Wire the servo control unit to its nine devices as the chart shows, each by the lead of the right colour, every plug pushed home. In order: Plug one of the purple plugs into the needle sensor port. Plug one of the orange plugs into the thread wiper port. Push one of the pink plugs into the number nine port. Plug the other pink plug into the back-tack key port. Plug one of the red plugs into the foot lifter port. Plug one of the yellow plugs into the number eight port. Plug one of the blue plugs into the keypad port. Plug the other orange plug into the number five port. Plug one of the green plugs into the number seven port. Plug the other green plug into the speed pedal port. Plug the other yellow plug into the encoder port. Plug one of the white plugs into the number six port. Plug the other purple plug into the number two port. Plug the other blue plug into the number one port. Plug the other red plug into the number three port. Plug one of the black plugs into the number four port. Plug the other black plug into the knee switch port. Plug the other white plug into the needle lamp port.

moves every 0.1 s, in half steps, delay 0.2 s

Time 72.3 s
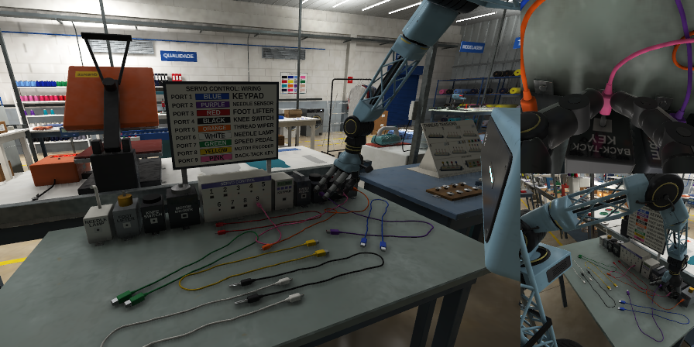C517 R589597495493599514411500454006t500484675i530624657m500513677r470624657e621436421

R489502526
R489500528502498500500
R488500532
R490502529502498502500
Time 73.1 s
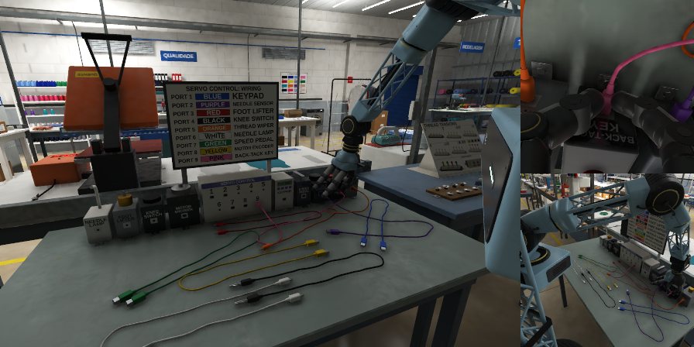C517 R587597500491599514413500450005t500485675i530624657m500514677r470624657e622439422

R497498504t500510496i500501499m500485494r500501499
R501492494t500499500i500501500m500499500r500501500
R507480479502498500500i500501500m500501500
R513464462500496500500t500499500
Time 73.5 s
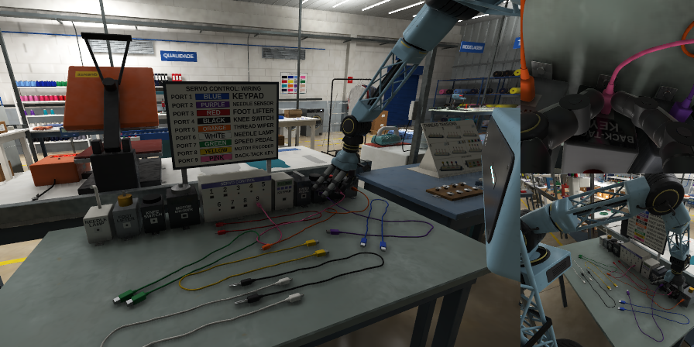C517 R587596500491599515413500450006t500484675i530624658m500514678r470624658e622438422

R521458439500490500500r500501499
R522466421500482500500t500494500m500505500
R489480411500476500500t500492501m500508501r500502498
R439488415498470500500
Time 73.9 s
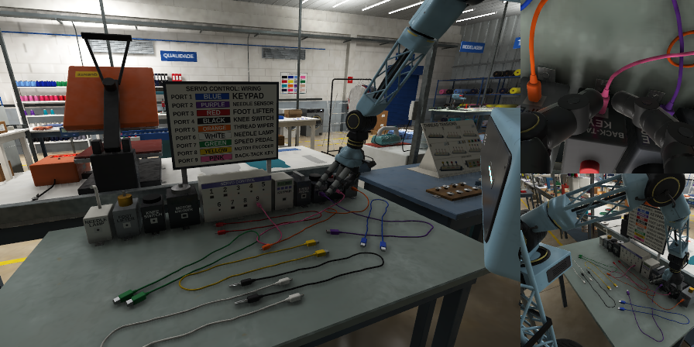C517 R589590493491598515415500447008t500484675i530623659m500515677r470623659e624430418

R397496430498464498500
R377500447498460498500i500504497m500502500r500503497
R371502453498458498500
R372502457498458500500t500499500i500502498
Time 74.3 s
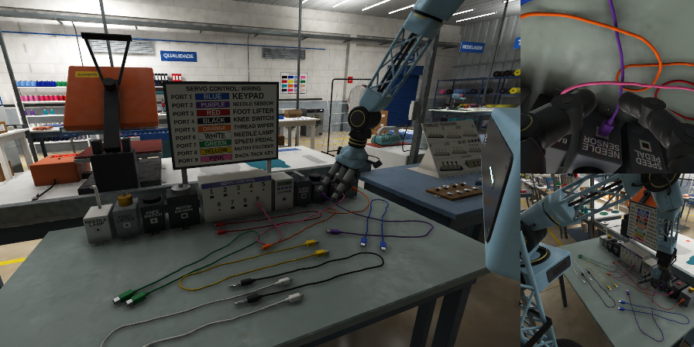C517 R580587476488598513428501431022t500477676i530622660m500522678r470622659e620421414

R374502455500456500500r500504496
R374502457500454500500
R372500457500454498500
R372500459500454498500
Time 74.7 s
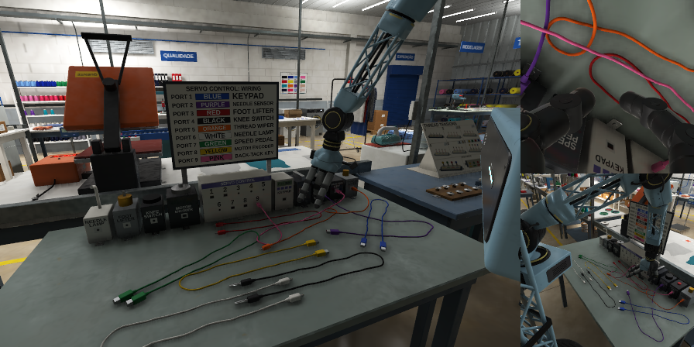C517 R554588466485599509452501412024t500476676i530625657m500523678r470622660e607421417

R372500459500454500500
R372502457498456500500
R374502457500456500500
R372502457500458500500
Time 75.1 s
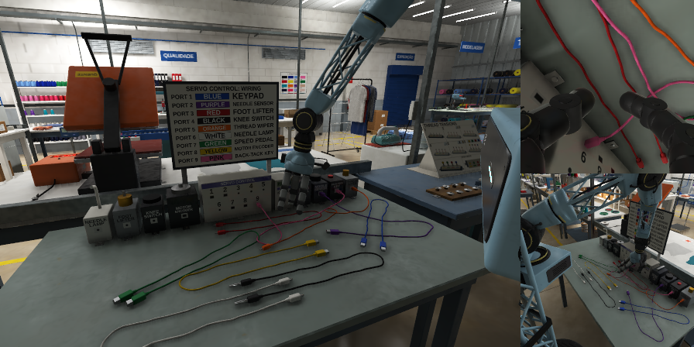C517 R527588458484599504484501401024t500475676i530625657m500523678r470622659e594425420

R372502455500460500500
R372500459500464500500e434540508
R380504460500468500500
R388512461500472500500
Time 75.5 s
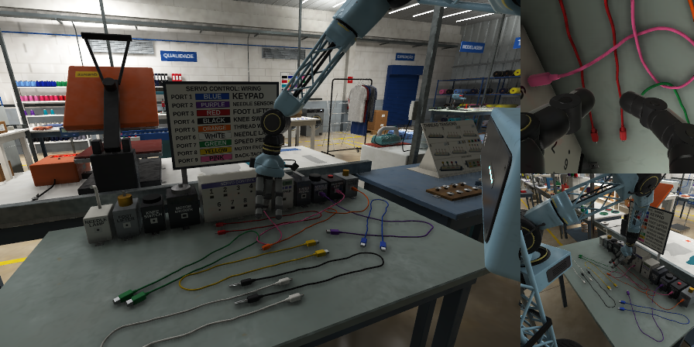C517 R497588447485599498518501402024t500475676i530625657m500523678r470622659e577434422

R405522465500478502500
R426530471500486502500
R453534482502492502500
R472532487
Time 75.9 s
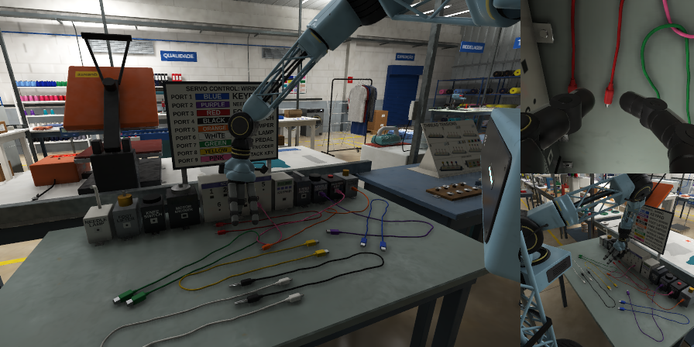C517 R477591441486599495535500406024t500475676i530625657m500523678r470622659e567441423

R487522494
hold
hold
hold
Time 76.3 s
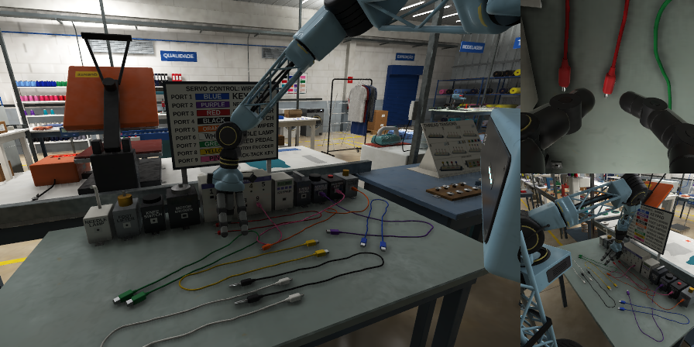C517 R470597437485599495539501408024t500475676i530625657m500523678r470622659e559446422

hold
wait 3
R502500500
hold
hold
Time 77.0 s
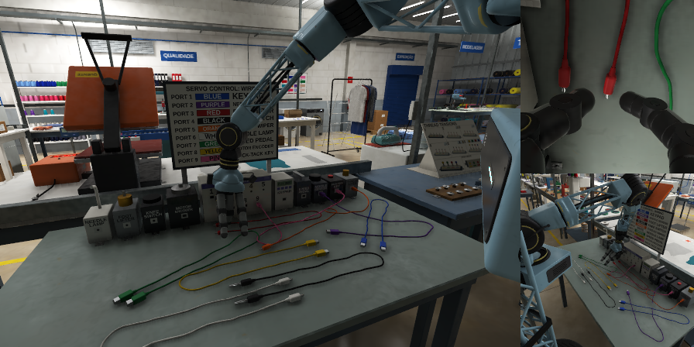C517 R470597438485599495539501408024t500475676i530625657m500523678r470622659e559446422

hold
R500510498498500498500
R501522494
R501534494
R501536496498500500500
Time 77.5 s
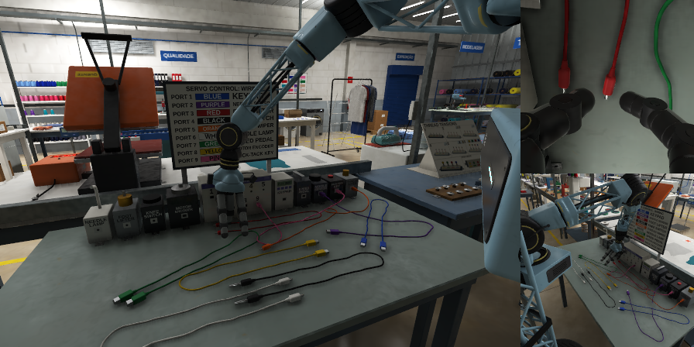C517 R470598437486599495539501408024t500475676i530625657m500523678r470622659e559447423

R502532498
R500522500
R500510500
hold
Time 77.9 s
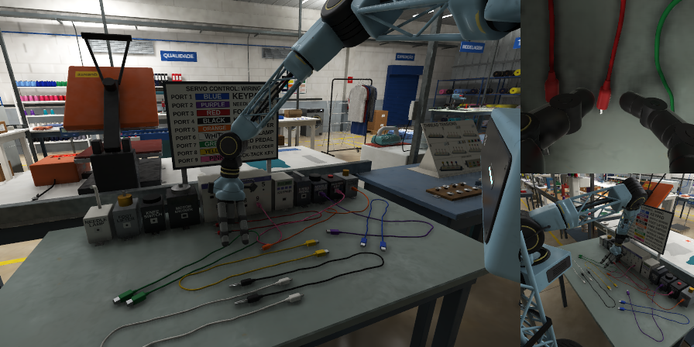C517 R471605436486599493539499408024t500475676i530625657m500523678r470622659e558452423

hold
hold
Rt500503500m500496500r500503497
Rt500505500m500495500
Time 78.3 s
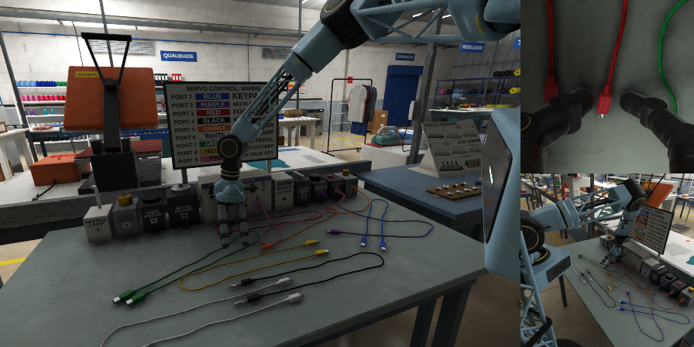C517 R471606437486599494539500408024t500475676i530625657m500523678r470622659e558453423

Rm500495500
R500502498t500505500m500495500r500503497
Rt500505500m500495500
Rt500505500m500495500
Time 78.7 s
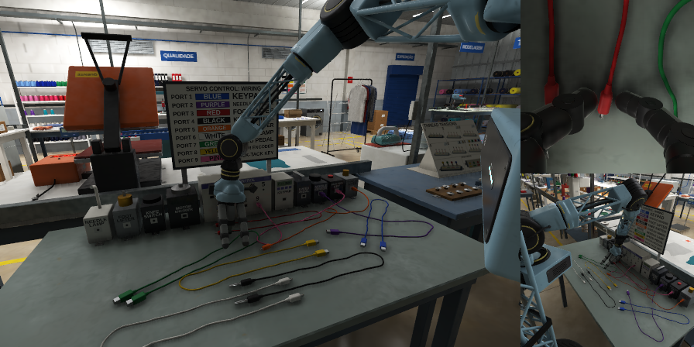C517 R471606437486599494539500408016t500478676i530625657m500518678r470621660e558453423

Rt500505500m500495500
R500502498t500505498i500499501m500492497
Rt500515493i500494505m500477488r500501499
Rt500524487i500493506m500464478r500497503
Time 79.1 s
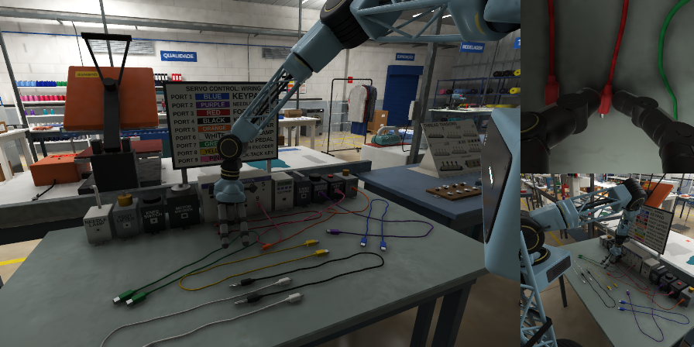C517 R471606437486599494539500408010t500481676i530625657m500515679r470621661e558453423

Rt500527486i500492506m500461476r500493505
Ri500492506r500492506
Ri500492506r500492505
Ri500492505r500492505
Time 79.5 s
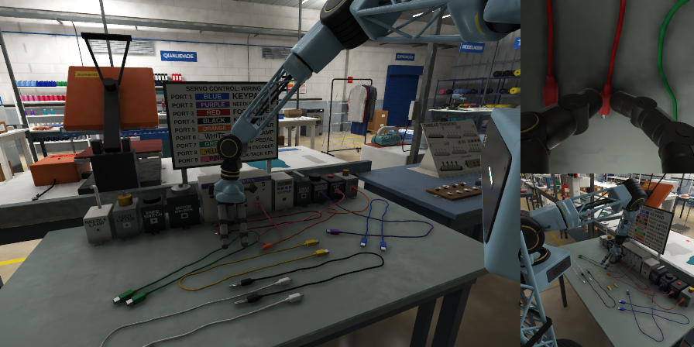C517 R471606437486599493539499408006t500483675i530617663m500512677r470615665e558453423

Ri500492505r500492505
Ri500492505r500492505
Ri500492505r500492504
R498494498i500492505
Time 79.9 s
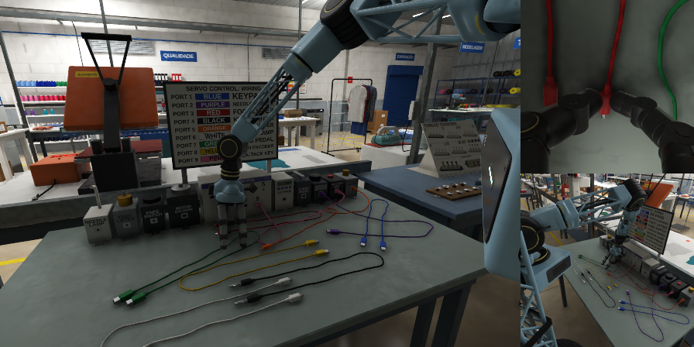C517 R471606436486599493539499408006t500483675i530607670m500512677r470606671e558453423

R496482497
R485474490r500496502
R471472477e483484492
R453476465500498500500e468488488
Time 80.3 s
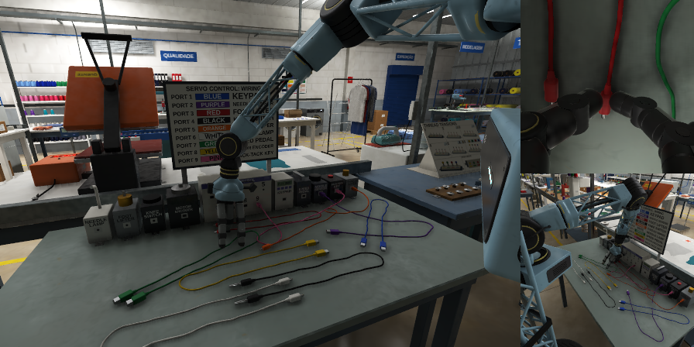C517 R470604436486599493539499408006t500483675i530599675m500512677r470599674e558452423

R440478455500494500500e456492483
R429480448500492500500e449496480
R425482445500490500500e443498477
R422486443500490500500e441502475
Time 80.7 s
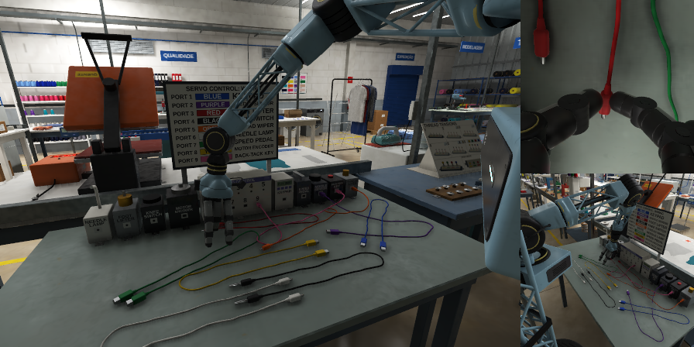C517 R458598427486599493542499409006t500483675i530598676m500512677r470595676e549449420

R422488443500490500500e443510477
R422492441500488500500e443518477
R422496443500488500500e438520473
R420502441500488500500e438524471
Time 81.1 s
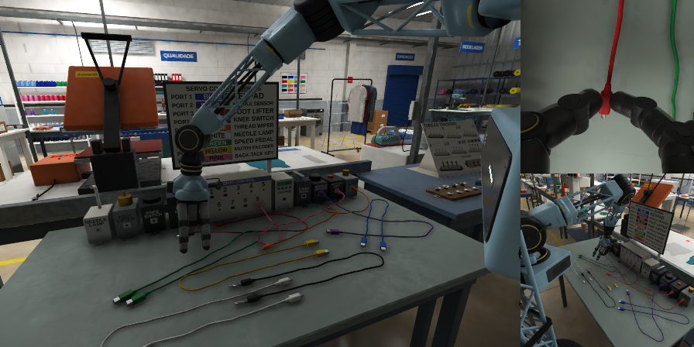C517 R442596415487599492549499413006t500483675i530598676m500512677r470595676e537451415

R420506443502488500500e438528469
R422512443502488502500
R422512443500490502500
R427516445500492502500
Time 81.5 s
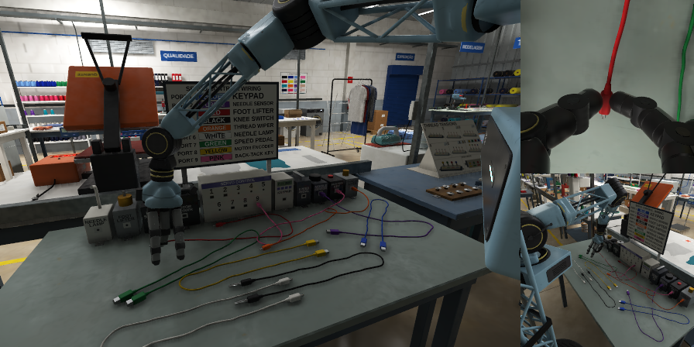C517 R425597403488599491556499417006t500483675i530598676m500512677r470595676e524456408

R431518450500492500500
R443520459500494500500
R454522467
R471524477
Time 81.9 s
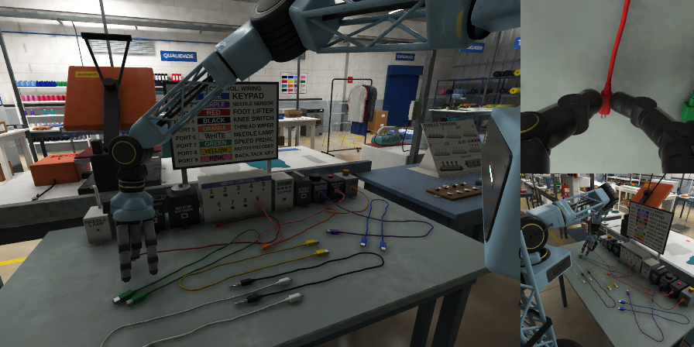C517 R411601393489599490561499421006t500483675i530598676m500512677r470595676e512464401

R487522490
R498516498
R502508500
hold
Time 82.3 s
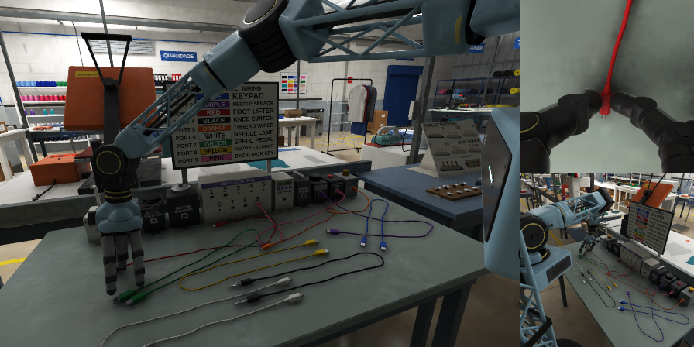C517 R407605390489599490561499421006t500483675i530598676m500512677r470595676e509469398

hold
Rt500523489i500503498m500465480r500502499
Rt500511495i500512493m500482491r500514492
Rt500497500i500520487m500502499r500522487
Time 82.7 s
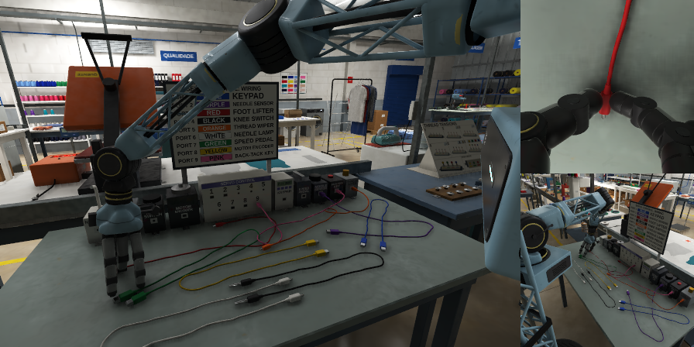C517 R407606390488599490561499421006t500483675i530598675m500512677r470596676e509469398

Rt500492501m500510501r500521486
Rt500492501i500513490m500511501r500516489
Ri500510492m500510501r500510492
Rt500497500m500504500
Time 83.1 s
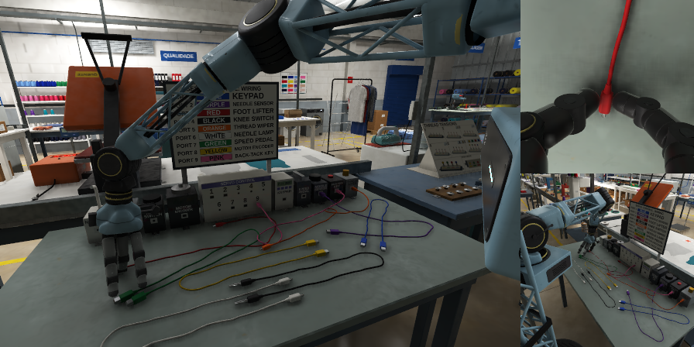C517 R407606390488599490561499421015t500479676i530616664m500518677r470617664e509469398

Rt500499500m500500501
Rm500499500
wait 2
R505484505t500504500m500496500
R512470513t500505500m500493500
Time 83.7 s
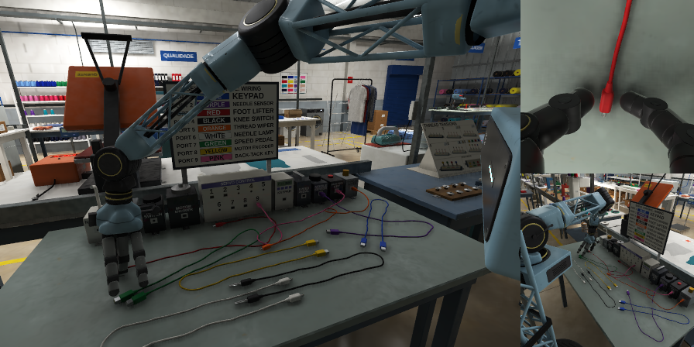C517 R407606390488599490561499421025t500475676i530625657m500523678r470625657e509469398

R528462533500510500500t500505500m500495500
R549468552500524502500t500505500m500495500e546456533
R565472573498544502500t500505500m500495500
R574476582497558504500t500502500m500499500
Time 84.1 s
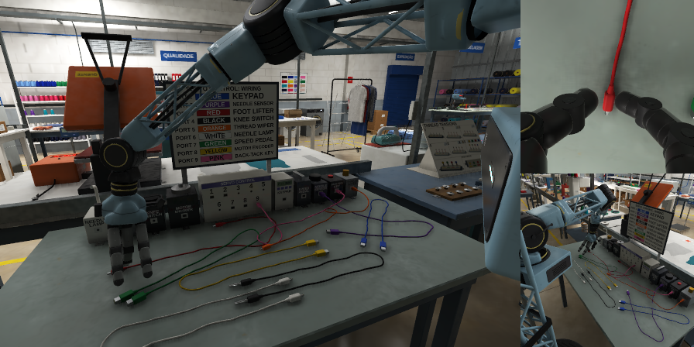C517 R411600394488599491557500418015t500479676i530625657m500517678r470625657e511464400

R574478582497564504500t500506498i500498501m500491497r500499501
R570480574499566504500t500501500i500499500m500499500r500500499
R565482571500568504500t500503499i500499500m500495499r500499500
R563482569500568504500t500508497i500495504m500489495r500497503
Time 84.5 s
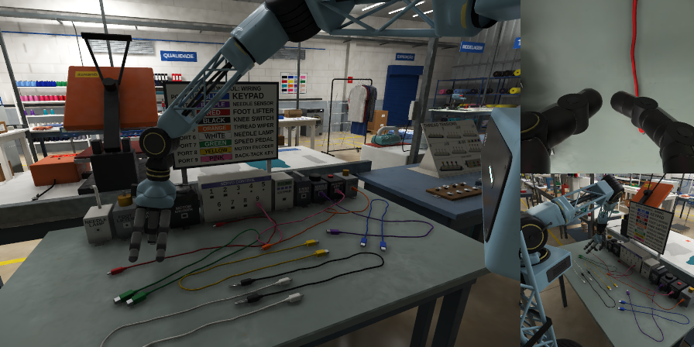C517 R427595413481598497513500401003t500484675i530623658m500511677r470624658e525448406

R563482569500568504500t500500501i500502499m500500501r500503497
R563482569500568504500t500499501i500502499m500505502
R563482569502566504500
R565482569502566502500
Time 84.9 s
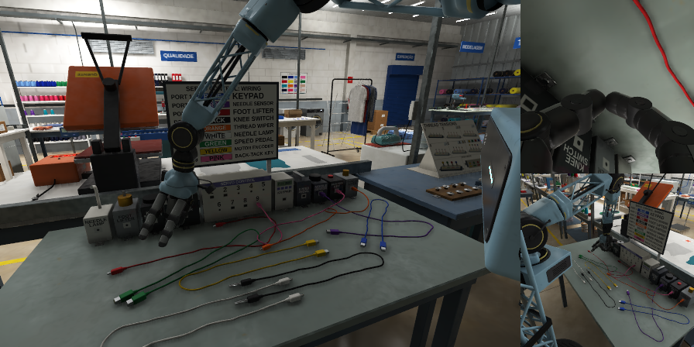C517 R439592426479597506469500405000t500486675i530623658m500508677r470622660e527437404

R568482576502566502500
R570486580502564502500
R566500577504554501500
R556514564504538500500
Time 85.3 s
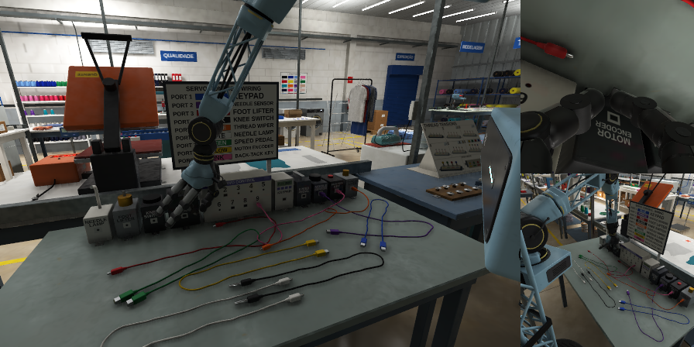C517 R453588441482597517428499430004t500485676i530624657m500513678r470624657e525427398

R535530538502520498500
R514536516
R502526502
hold
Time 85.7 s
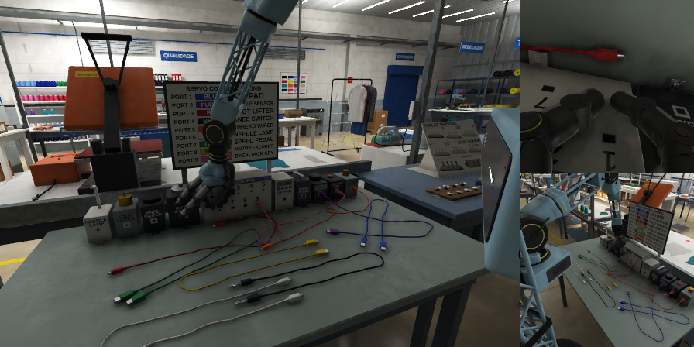C517 R463593453487597522414500450004t500485676i530624657m500513678r470624657e524429398

hold
hold
R502512502
R504524501
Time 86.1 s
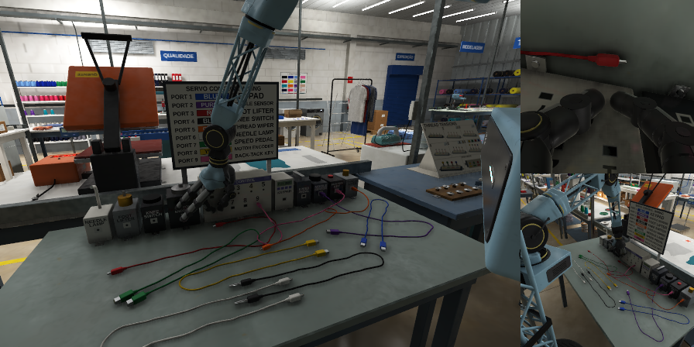C517 R463594452487597522414500449004t500485676i530624657m500513678r470624657e523430398

R504536500
R504538500500500502500
R502534500
R500522500
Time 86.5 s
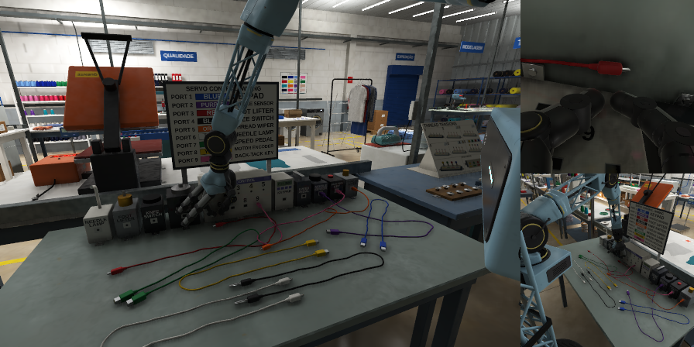C517 R463599452487597522414500449004t500485676i530624657m500513678r470624657e521433398

R500512498
hold
hold
hold
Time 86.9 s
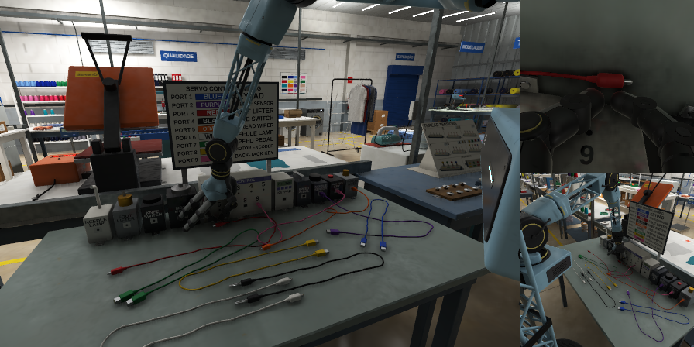C517 R464604452486597522414500449004t500485676i530624657m500513678r470624657e520437399

R503500494
R508500481
R514500468
R517502460
R521502455
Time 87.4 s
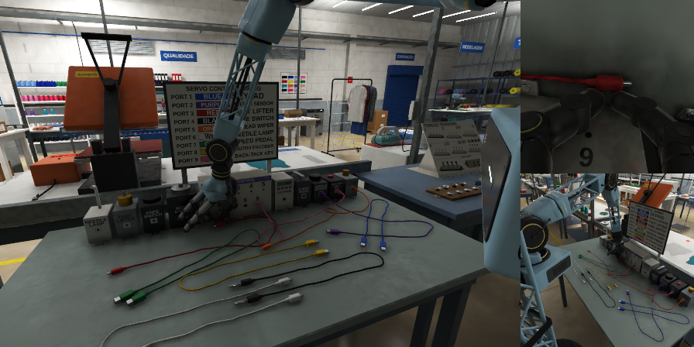C517 R464604451486596522414500449004t500485676i530624657m500513678r470624657e519436398

R521502455
R519502459
R516504466500500498500
R509502477
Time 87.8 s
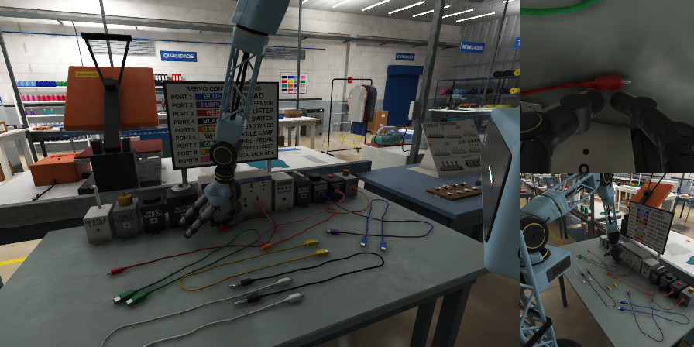C517 R468604442486596523414499449004t500485676i530624657m500513678r470624657e514432391

hold
R502502498t500499501
hold
hold
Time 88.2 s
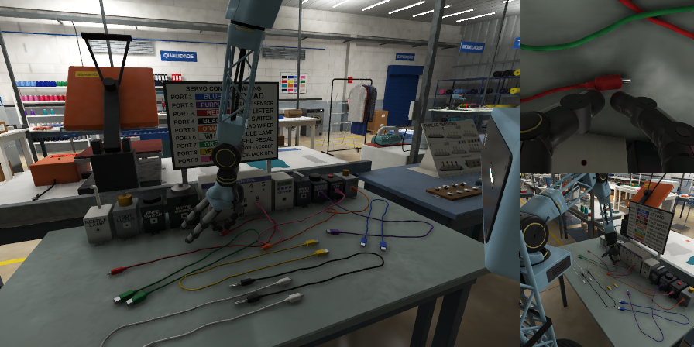C517 R471604437487596523414500449004t500485675i530624657m500513678r470624657e510430387

hold
Rt500498501
R500494500t500494501m500503500
R500480500t500489501m500507500
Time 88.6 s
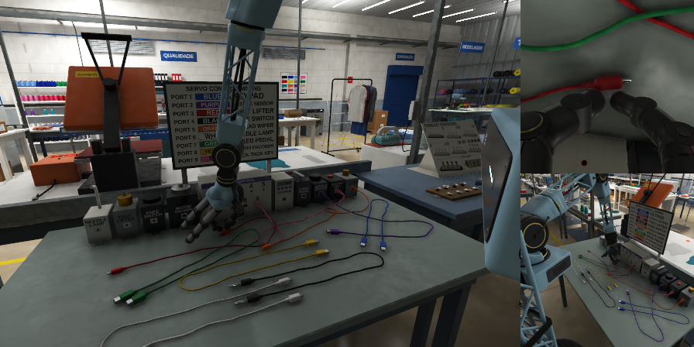C517 R471604437487596523414500449004t500486676i530624657m500513678r470624657e510430387

R500474500498490500500t500487500m500509500
R502480502498474498500t500493499
R506490503498460498500t500498499
R504494503498450498500
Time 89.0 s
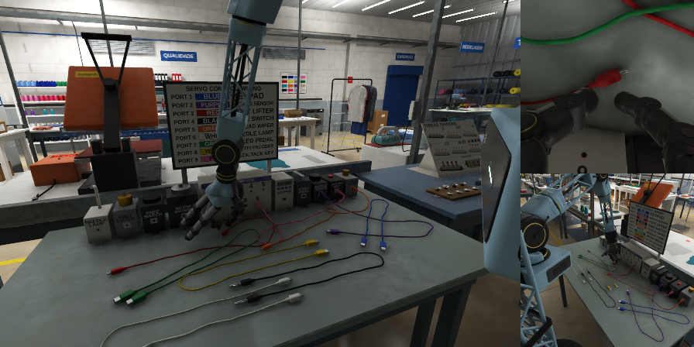C517 R471600437486597521416500445021t500476676i530624657m500520678r470624657e516427390

R504494501498444498500
R502494504498442498500
R502494504496442499500
R502494504496440499500
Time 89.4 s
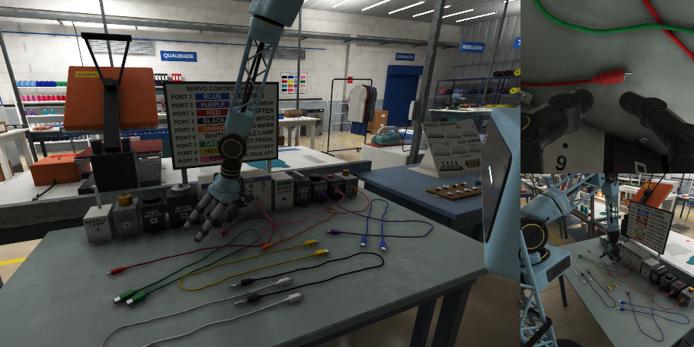C517 R471599437482597515438501422024t500475676i530624657m500522678r470624657e527428400

R502492504498438498500
R502494504498436498500
R502496502498436498500
R502496504500436498500
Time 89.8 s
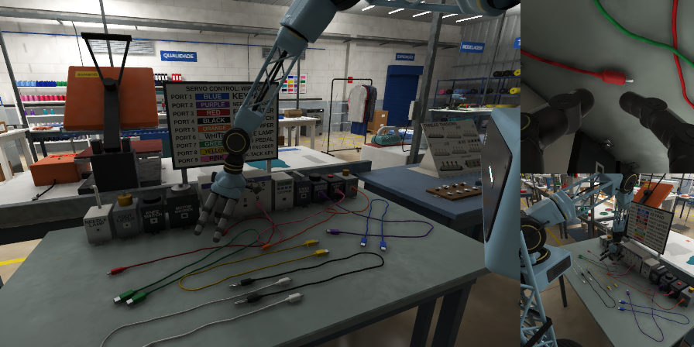C517 R471598437479598505477500403024t500475676i530624657m500522678r470624657e549435415

R500494502500436496500
R500494500500436496500
R500496500500438496500
R502496502502438498500
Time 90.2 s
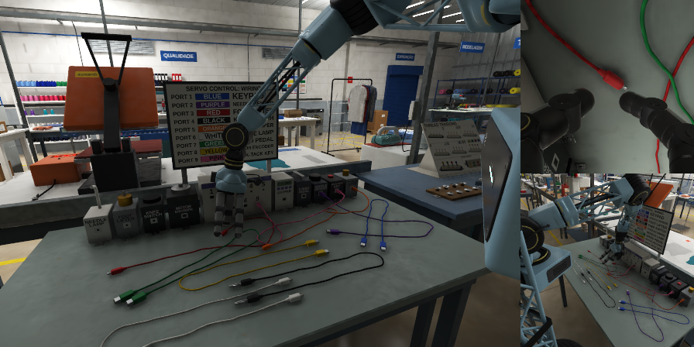C517 R472596437482598494529500404024t500475676i530624657m500522678r470624657e566449425

R500494500502442498500
R500494498502450498500
R502494498502460498500
R507494495502476500500
